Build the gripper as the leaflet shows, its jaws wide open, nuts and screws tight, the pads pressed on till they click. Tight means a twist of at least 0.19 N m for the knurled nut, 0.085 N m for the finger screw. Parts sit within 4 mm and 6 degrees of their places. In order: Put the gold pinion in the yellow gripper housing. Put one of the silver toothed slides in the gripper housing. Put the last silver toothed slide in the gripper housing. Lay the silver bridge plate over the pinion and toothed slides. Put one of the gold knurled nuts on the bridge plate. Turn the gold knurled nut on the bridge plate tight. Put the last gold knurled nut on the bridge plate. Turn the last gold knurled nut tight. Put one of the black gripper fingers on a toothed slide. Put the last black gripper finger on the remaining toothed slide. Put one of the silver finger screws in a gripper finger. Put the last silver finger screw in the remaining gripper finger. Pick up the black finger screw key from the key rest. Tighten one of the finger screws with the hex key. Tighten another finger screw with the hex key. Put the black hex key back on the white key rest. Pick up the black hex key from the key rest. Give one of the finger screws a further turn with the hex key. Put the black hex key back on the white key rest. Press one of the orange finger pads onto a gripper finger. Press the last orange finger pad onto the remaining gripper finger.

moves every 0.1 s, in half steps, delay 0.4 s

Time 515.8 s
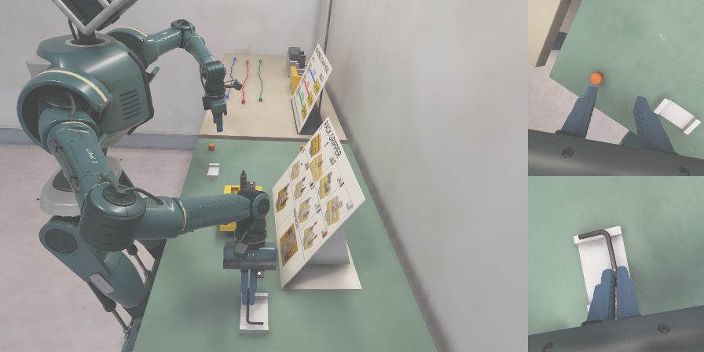C532 R497673390500591458400500499004e444597369 L462649567503597523541520411043e425581619

L488524512506466486500
L488524512504466484500
L488526512504468484500
L488528512504468484500
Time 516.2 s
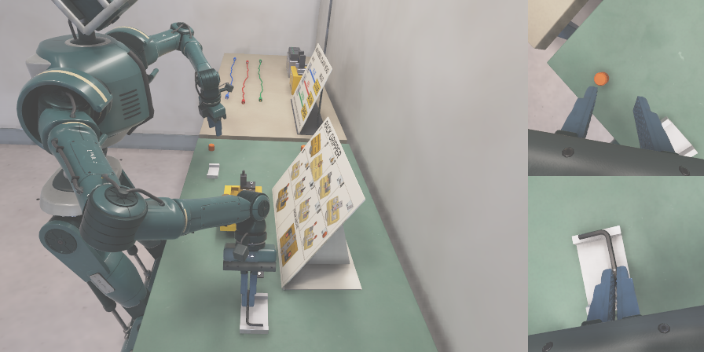C532 R497673390500590457400500499004e444597369 L460654570506596528561519423043e424583620

L490528510504468484500
L490524508502470484500
L492520508502474486500e504502500
L492518506502478488500
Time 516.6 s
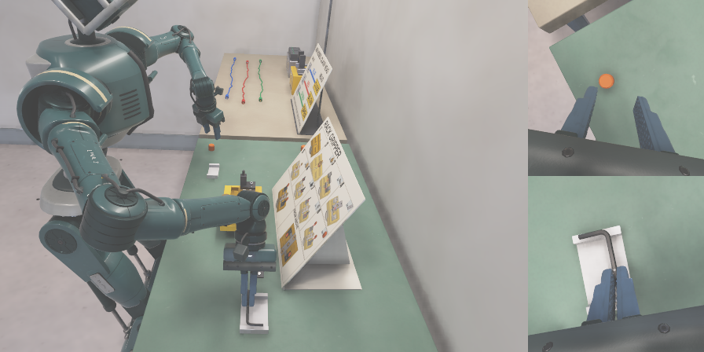C532 R497673390500590457400500499004e444597369 L457660573509594534581513443043e423586620

L496516506502480488500
L496514504502486492500
hold
hold
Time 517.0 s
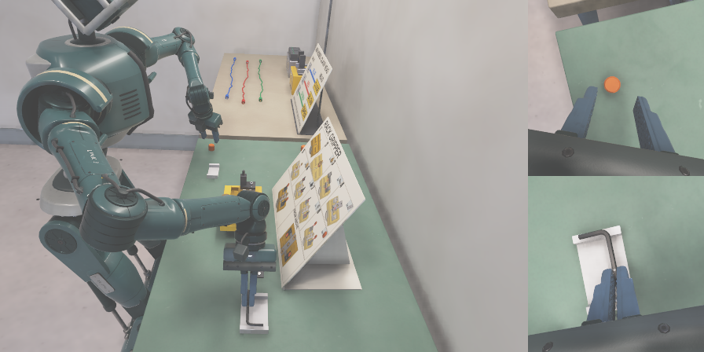C532 R497673390500590457400500499004e444597369 L455665575511592538592504462043e424588620

L500500500500500500500
hold
hold
R500506498500502498500
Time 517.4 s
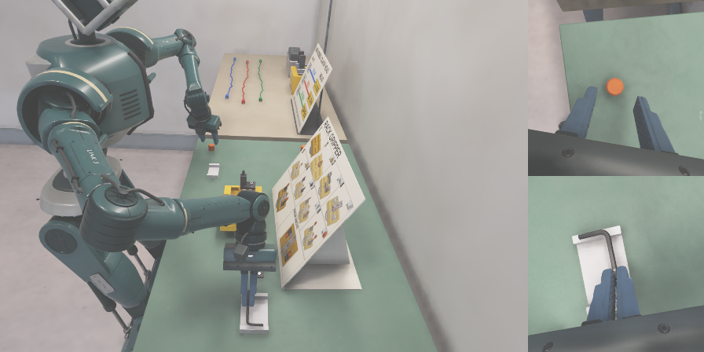C532 R497673390500590457400500499004e444597369 L454667575513591540595500470043e425589619

R500510498498502498500
R500512498498500498500
R500510500
R500510500
L500500500
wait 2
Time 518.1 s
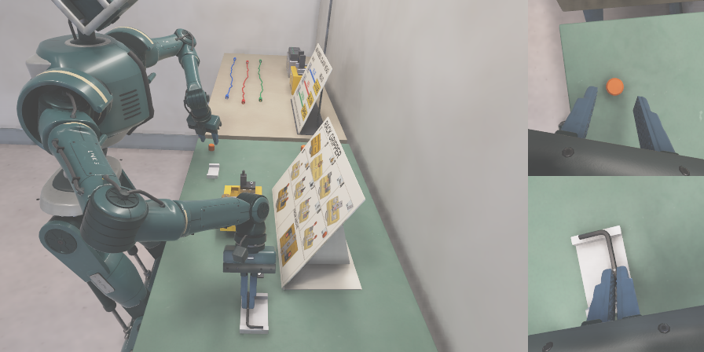C532 R497674390501590457400501499005e444597369 L454667575513591540595500470043e425589619

R500510500500500500514
R500510500500500500510
R500508500
hold
hold
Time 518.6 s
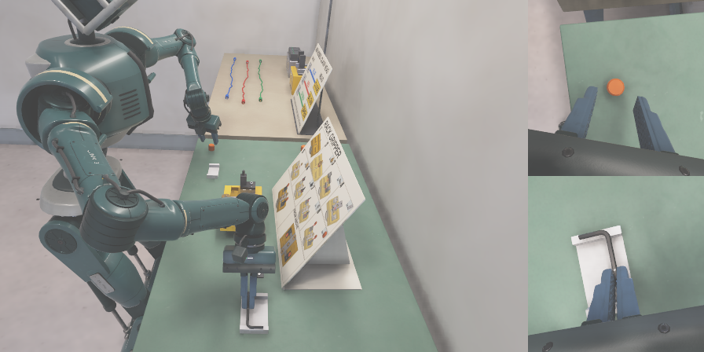C532 R497674390502590456400501499004e444598369 L454667576513591540595500470043e425589619

R500500502
R500504502500500500486
R500504502
hold
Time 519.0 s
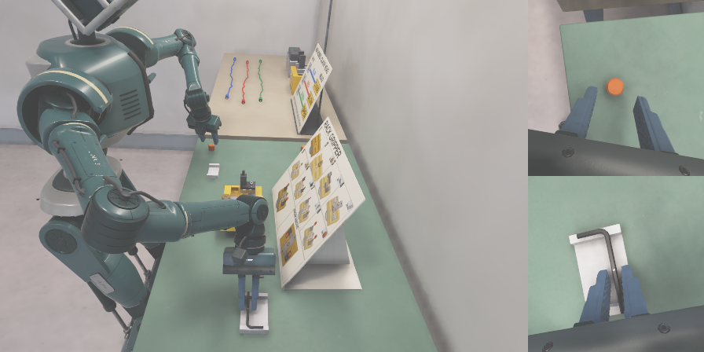C532 R497675390501590456400501499014e444598369 L454667575513591540595500470043e425589619

hold
hold
hold
R500484502502498502500e502484498 L502492498498508504483
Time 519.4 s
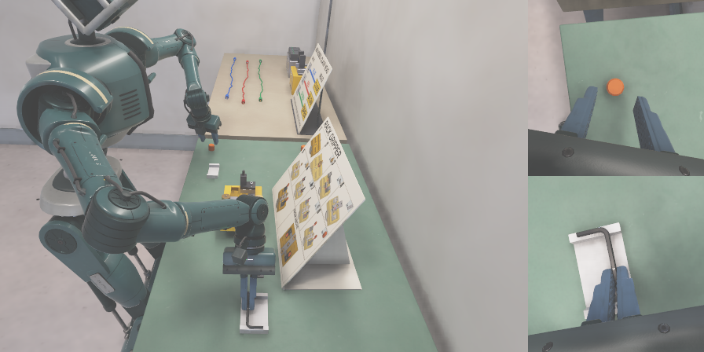C532 R497676390502590456400501499005e444598369 L454667575513591540595500470043e425589619

R500468504504496504500e498478494 L504484494496516510500
R500462510510488506500 L506480492496520514500
R500466518516480510500 L508478492496524516500
R502464522520476514500 L508474492494528516500
R502464526522474514500 L510472490492532518500
R502464530522472512500 L510472488492532518500
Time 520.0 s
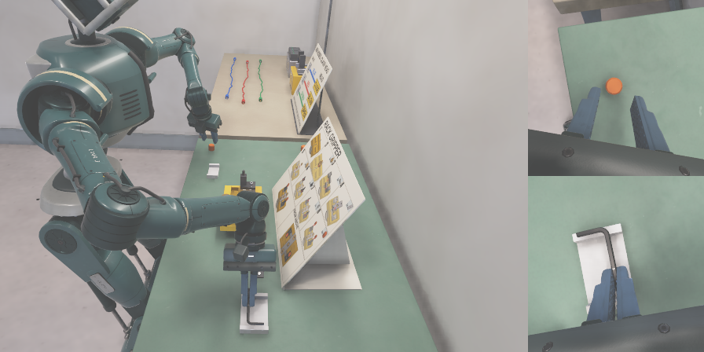C532 R497672391501591458400500498004e444596369 L454665575512592538593503464032e424588620

R502466532522472512500 L512474486494532516500
R504466534522472510500 L512474488494532516500
R504466534524472508500 L514474488492532516500
R502468536524472508500 L514474486490534516500
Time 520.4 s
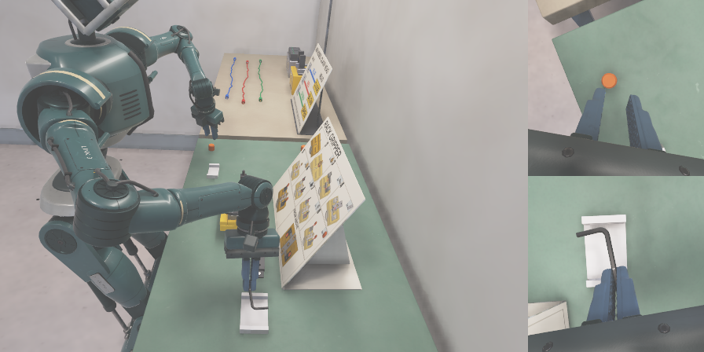C532 R498664396499596471402493480004e442592367 L456660573507595532582512445026e422586620

R502468538522472506500 L514474484490534514500
R502470540522472506500 L514476484490534514500
R504472540524472504500 L514476486490534514500
R504474540526472502500 L516476486490532512500
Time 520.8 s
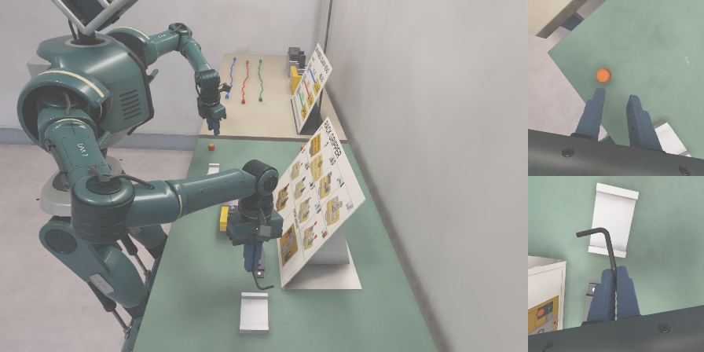C532 R498657403496599487410491457004e442590366 L459654570503597525564517425026e422584620

R502474542524472502500 L516476484488532512500e514484492
R502474544524472500500 L516478482488534512500
R504476544526472500500 L516478484488534510500
R504476544526472498500 L516478484488534510500
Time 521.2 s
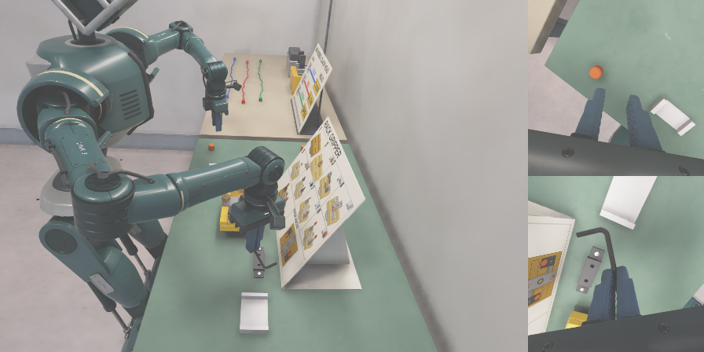C532 R499649413493600506423498436004e443589367 L462647566497599516537516409026e425582619

R504476544524472496500 L518478482488534510500
R504478544524472496500 L518478482486534508500
R502478546526474494500 L518478482486534508500
R502478546528474492500 L516480482486534506500
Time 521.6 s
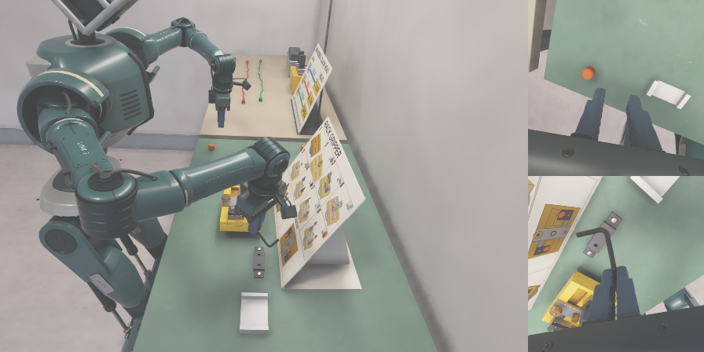C532 R500644422490597521437510423004e444589368 L466643563493599509515510402026e427579618

R502480546526474492500e510504508 L518480482484532506500
R504480546526476492500e510502508 L518480482484532506500
R504480546526476490500 L518480480484534506500
R502482546526476490500 L518480480484534504500
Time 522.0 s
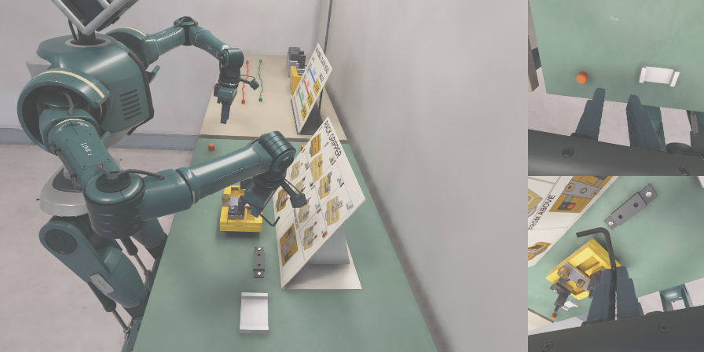C532 R500639433487592538458530414004e447591370 L470637558487599501484499401026e431577616

R504482546528478488500 L520482480484534504500
R504482548528478486500 L520482480484534504500
R504482548528478486500 L518482480484532502500
R502482546528480486500 L518482480482532502500
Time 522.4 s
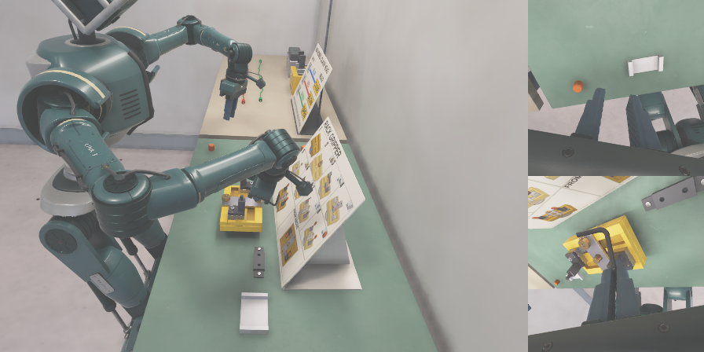C532 R501635442485585551475547415004e449592371 L473633555483598494463487408026e434577615

R502482546528480484500 L520482480482532502500
R504484546528482482500 L520482480482532500500e520494486
R502486548528482482500 L520484480482532500500e520496486
R502484548528482482500 L520482480480532498500e518496486
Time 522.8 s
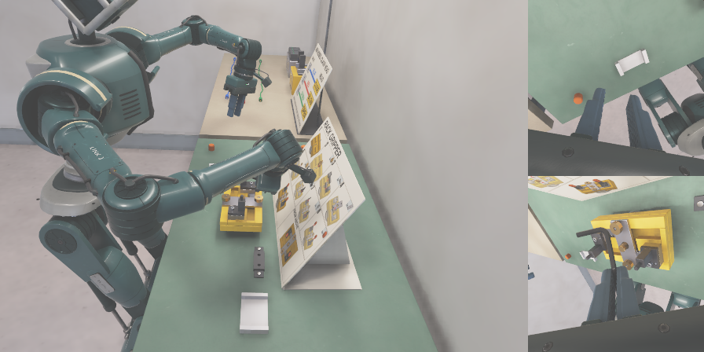C532 R502631453482574565495565424004e451595374 L478629550478597486441476423026e439576612

R504484548528484482500 L520484478480532498500
R502486546528486480500 L520484478480532498500
R502486546528486480500 L520484478480532498500
R502488546528488480500 L520484480480530498500
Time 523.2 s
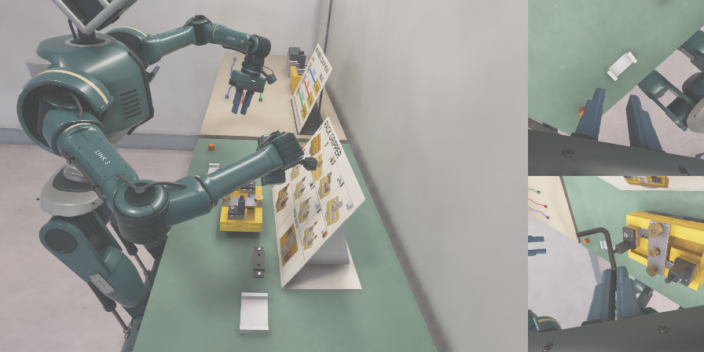C532 R502627463481562576515579440004e453600377 L482625546473594479424466444026e443575609

R502488548528490478500 L522484478478530496500
R502488548528490478500 L522484478478530496500
R502488546530490478500 L520486478478530496500
R502490546530492478500 L520486478478528494500
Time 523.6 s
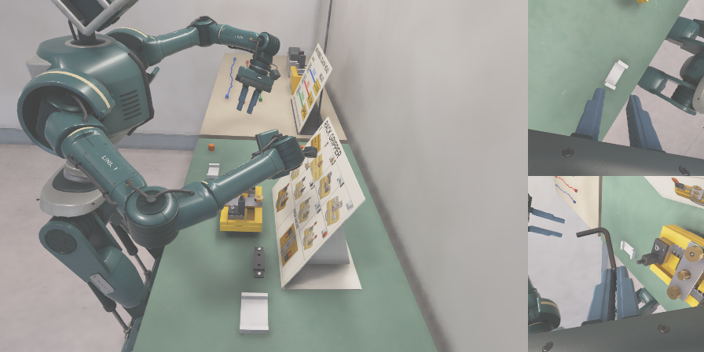C532 R503624474479548585533585460004e456606382 L487621541469591472413461470026e448576606

R502490546528494476500 L520486476478528494500
R500492544528494476500 L520486476476528492500
R500494542526496478500 L522486476476528492500
R500494534522498482500 L522488478476528492500
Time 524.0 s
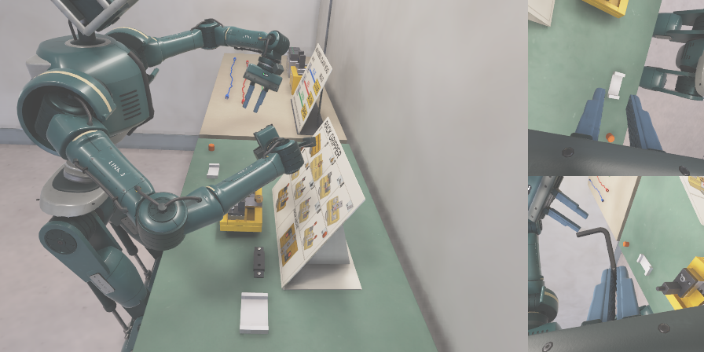C532 R504622484478532592550584482004e457614388 L491617537464587465408461498026e453577602

R500496524516498488500 L520488476476528492500
R500498512508500494500 L520488476476528492500
R500500504502500498500 L522488476476526490500
L520488476476524490500
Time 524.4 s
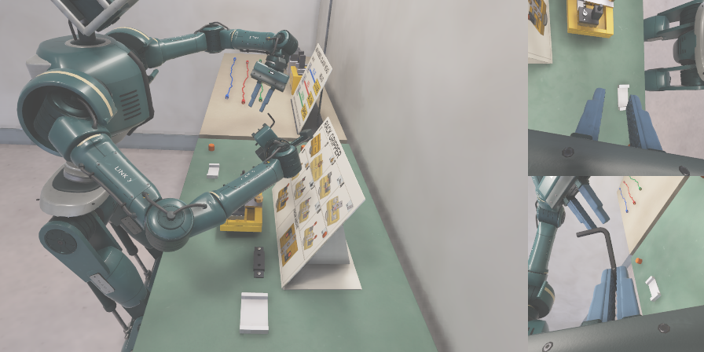C532 R504620494478517596565576502004e458621395 L496614531461582458408469525026e457579597

L520490476476526490500
L522490474474526488500
L520490474474524488500
L520490474474522488500e514502472
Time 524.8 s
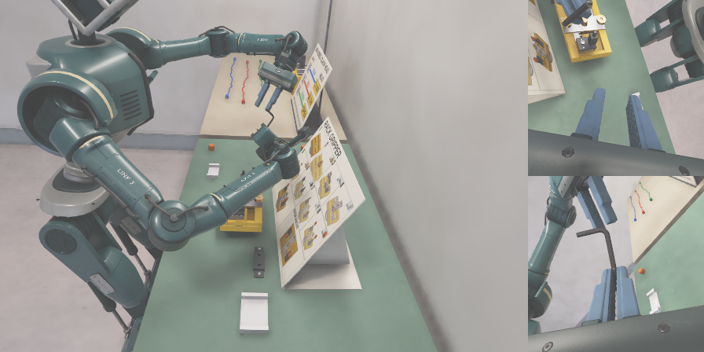C532 R504620498479511597570571508004e458624398 L501611526457576452414482548026e462581592

L520492474474522488500
L520492474474524486500
L520496472474522486500
L518498472474520486500
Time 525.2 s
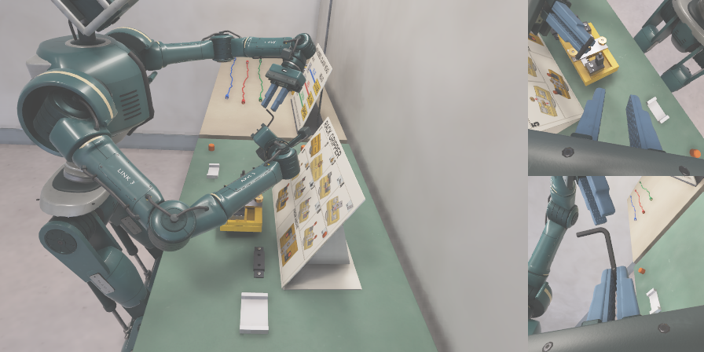C532 R504620498478511597570571508004e458624398 L506609520453569445426503567026e467584584

L516498474474520488500
L514500478478516490500
L510502484484510492500
L504502492492506496500
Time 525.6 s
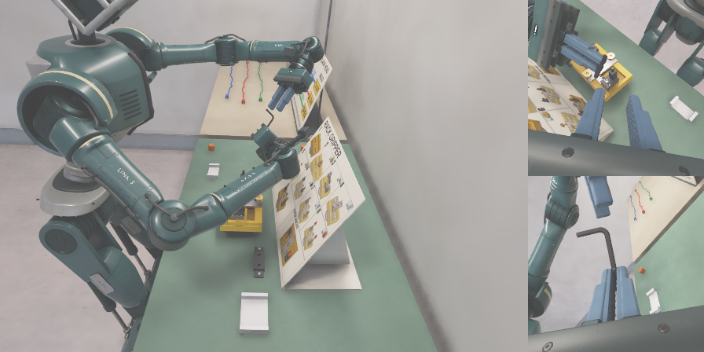C532 R504620498478511597570571508004e458624398 L510607515451564441438523575026e470585578

L500500498498502498500
hold
hold
L492504490
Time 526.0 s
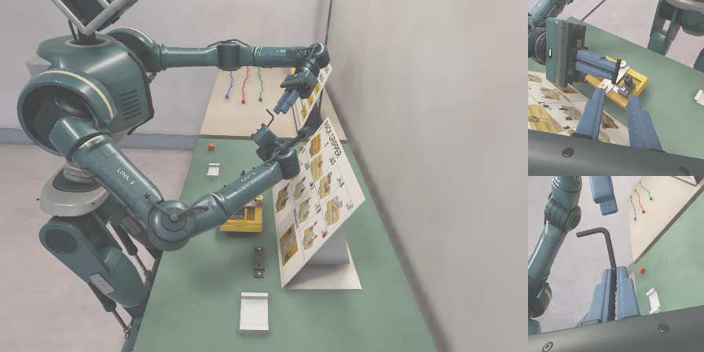C532 R504620498478511597570571508004e458624398 L513607510448557437450540577026e473587572

L484508480
L478514474502498502500
L478518474
L480520476
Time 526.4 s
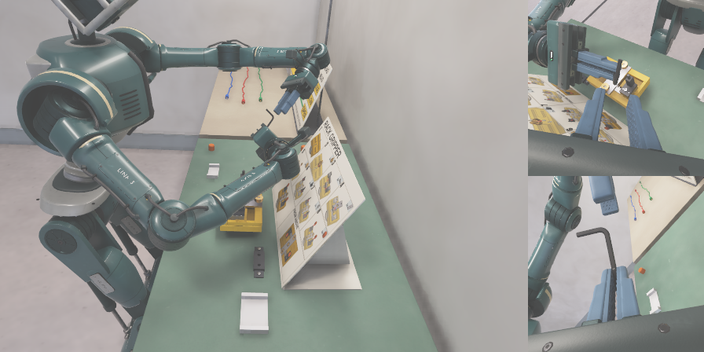C532 R504620498478511597570571508004e458624398 L513607510448557436451541577026e473587571

L484518480
L490510490
L496504498
hold
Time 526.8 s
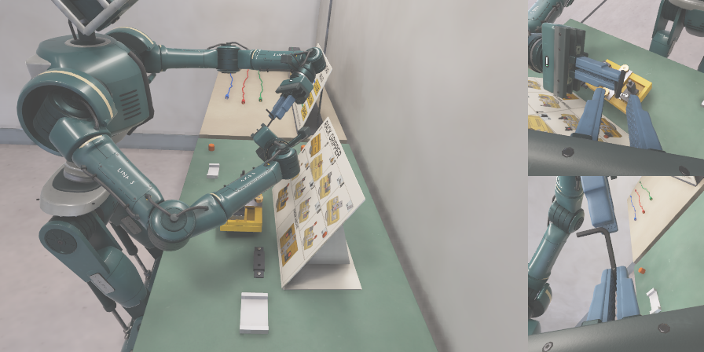C532 R504620498478511597570571508004e458624398 L509610505448558437450540577026e472590573

L500500500500500500474
hold
hold
hold
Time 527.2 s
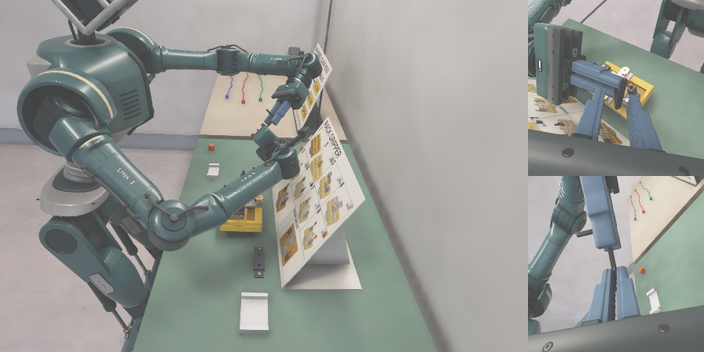C532 R504620498478511597570571508004e458624398 L507612502448558437450540577026e471592574

hold
hold
hold
hold
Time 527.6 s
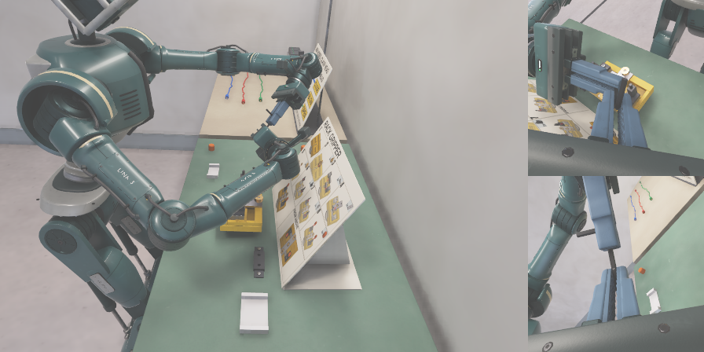C532 R504620498478511597570571508004e458624398 L507612502448558437450540577005e471592574

R498500500500500500519
hold
hold
hold
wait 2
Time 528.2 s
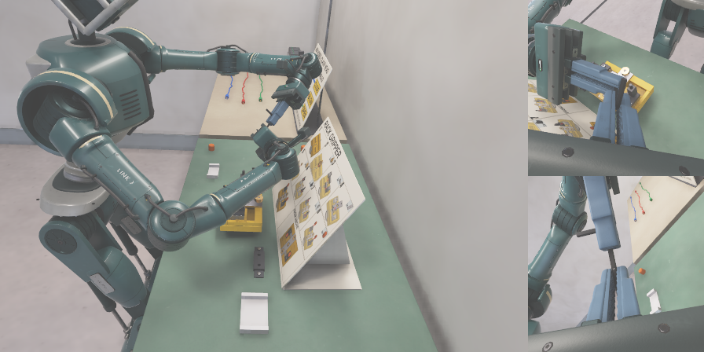C532 R504620498479511597570571508010e458624398 L507612502448557436450540577004e471592574

R502500490
R506498472
R504496448
R499496426
R491498412 L500494500504498500500
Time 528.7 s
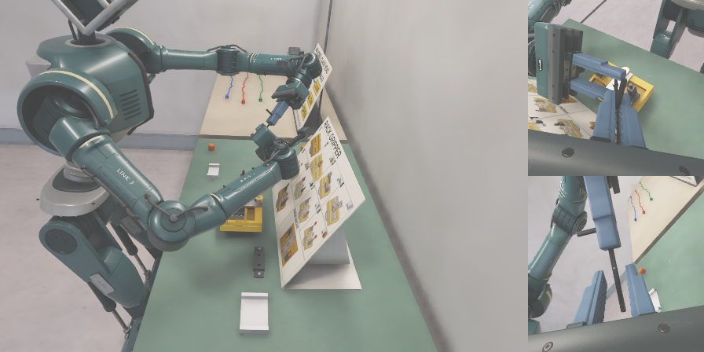C532 R504620498479511597570571508023e458624398 L507612502448558437450540577004e471592574

R485498404e462484442 L502482500510494500500
R479500404e458482442 L500466500518490500500
R479500404 L498452498526486500500
R479502406 L496446494530484500500
